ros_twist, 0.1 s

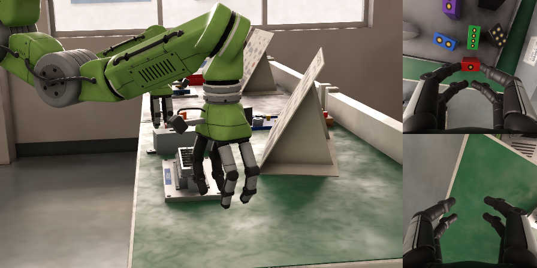R 316 -470 109, 0 0 -100, -11 99 1, 52, tips 18 -34 147, 18 34 146, -18 34 147, -18 -33 146. L 474 295 46, 0 0 -100, -17 -99 0, 29, tips 18 23 146, 18 -22 146, -18 -10 142, -18 10 142. Base. Camera -33 -1210 412, 38 89 -24, 92 -40 -3

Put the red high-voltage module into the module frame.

right_twist: {linear: {x: 0.000, y: 0.000, z: 0.000}, angular: {x: 0.00, y: 0.00, z: 0.00}}
right_gripper: {position: 0.052}
right_thumb: {thumb_x: 0.000, thumb_y: 0.000, thumb_z: 0.000}
right_index: {index_x: 0.000, index_y: 0.000, index_z: 0.000}
right_middle: {middle_x: 0.000, middle_y: 0.000, middle_z: 0.000}
right_ring: {ring_x: 0.000, ring_y: 0.000, ring_z: 0.000}
left_twist: {linear: {x: 0.001, y: -0.007, z: 0.071}, angular: {x: 0.00, y: 0.01, z: -0.13}}
left_gripper: {position: 0.014}
left_thumb: {thumb_x: 0.000, thumb_y: -0.015, thumb_z: 0.002}
left_index: {index_x: 0.000, index_y: 0.012, index_z: 0.002}
left_middle: {middle_x: 0.000, middle_y: 0.000, middle_z: 0.000}
left_ring: {ring_x: 0.000, ring_y: 0.000, ring_z: 0.000}
cmd_vel: {linear: {x: 0.000, y: 0.000}, angular: {z: 0.00}}
